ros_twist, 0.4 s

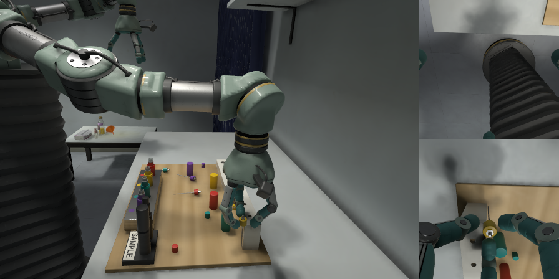R 398 -722 88, 0 0 -100, -50 86 0, 25, tips 0 -21 147, 18 10 146, -18 10 146. L 452 -25 360, 0 0 -100, 0 -100 0, 142, tips 0 82 147, 71 -41 147, -71 -41 147. Base. Camera 76 -1011 400, 58 74 -33, 79 -61 4

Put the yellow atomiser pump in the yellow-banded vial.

right_twist: {linear: {x: 0.000, y: 0.000, z: 0.000}, angular: {x: 0.00, y: 0.00, z: 0.00}}
right_gripper: {position: 0.018}
right_thumb: {thumb_x: 0.000, thumb_y: 0.009, thumb_z: 0.000}
right_index: {index_x: -0.009, index_y: -0.007, index_z: 0.000}
right_middle: {middle_x: 0.003, middle_y: -0.001, middle_z: 0.000}
left_twist: {linear: {x: 0.000, y: 0.000, z: 0.000}, angular: {x: 0.00, y: 0.00, z: 0.00}}
left_gripper: {position: 0.142}
left_thumb: {thumb_x: 0.000, thumb_y: 0.000, thumb_z: 0.000}
left_index: {index_x: 0.000, index_y: 0.000, index_z: 0.000}
left_middle: {middle_x: 0.000, middle_y: 0.000, middle_z: 0.000}
cmd_vel: {linear: {x: 0.000, y: 0.000}, angular: {z: 0.000}}
